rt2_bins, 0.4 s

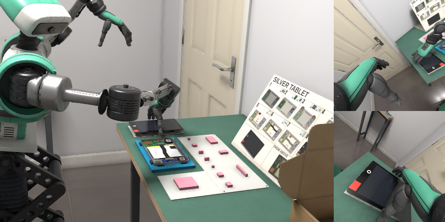R 526 15 868, -1 4 -100, 0 100 4, 96, tips 15 -28 113, 21 122 113, 4 123 114, -12 121 113, -28 117 92. L 400 208 1166, 0 0 -100, -100 0 0, 96, tips 15 12 123, 21 -106 124, 4 -106 125, -13 -107 122, -28 -104 102. Base. Camera 83 -1512 1494, 29 90 -33, 96 -29 3

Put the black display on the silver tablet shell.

0 128 128 126 128 128 128 0 128 129 129 127 128 128 128 127 128 128 128 128 128 128 128 128 128 128 128 128 128 0 128 128 128 128 128 128 128 128 128 128 128 128 128 128 128 128 128 128
